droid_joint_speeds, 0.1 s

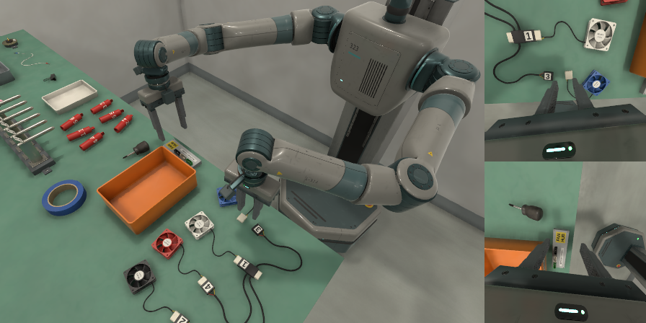R joints 83 35 -64 71 -96 104 -61, 731 -281 73, 0 13 -99, -100 -9 -2, 78. L joints 84 19 -71 71 82 -102 68, 719 101 46, -3 -6 -100, 30 -95 5, 37. Torso joints 598. Camera 1005 404 728, -43 -50 -75, -77 63 2

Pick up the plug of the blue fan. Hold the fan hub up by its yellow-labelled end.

[0.02, -0.11, -0.08, -0.15, -0.08, 0.01, -0.09, 0.39, 0.00, -0.08, -0.06, -0.01, -0.10, -0.01, -0.06, 0.71, 0.008]
